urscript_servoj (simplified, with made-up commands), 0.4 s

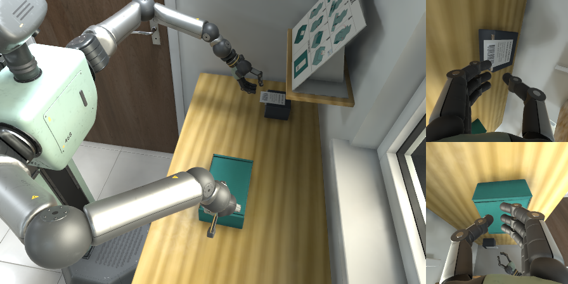R joints 112 30 -121 92 -45 25 -20, 603 -74 962, 6 40 -91, -100 3 -5, 12, tips 0 -16 145, 23 14 146, 0 14 146, -23 14 146. L joints 109 83 -121 94 -34 -7 -80, 636 555 948, 70 1 -72, 72 2 70, 20, tips 0 19 145, 23 -19 147, 0 -18 146, -23 -18 147. Torso joints 711. Base. Camera 655 -537 1810, -12 64 -76, 98 21 1
right: servoj([1.9480, 0.5258, -2.1078, 1.6083, -0.7859, 0.4363, -0.3424])
right: rq_move(231)
right: set_thumb([0.000, -0.016, 0.145])
right: set_index([0.023, 0.014, 0.146])
right: set_middle([0.000, 0.014, 0.146])
right: set_ring([-0.023, 0.014, 0.146])
left: servoj([1.9003, 1.4491, -2.1118, 1.6439, -0.5905, -0.1278, -1.4042])
left: rq_move(215)
left: set_thumb([0.000, 0.019, 0.145])
left: set_index([0.023, -0.019, 0.147])
left: set_middle([0.000, -0.018, 0.146])
left: set_ring([-0.023, -0.018, 0.147])
set_torso([0.711])
set_base([0.000, 0.000, 0.0000])

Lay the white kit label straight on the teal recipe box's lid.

right: servoj([1.9354, 0.5240, -2.1000, 1.6024, -0.7759, 0.4473, -0.3388])
right: rq_move(230)
right: set_index([0.023, 0.014, 0.147])
right: set_middle([0.000, 0.013, 0.146])
right: set_ring([-0.023, 0.013, 0.147])
left: servoj([1.8886, 1.4518, -2.1099, 1.6149, -0.5640, -0.1117, -1.4310])
left: rq_move(213)
left: set_thumb([0.000, 0.020, 0.145])
left: set_index([0.023, -0.018, 0.147])
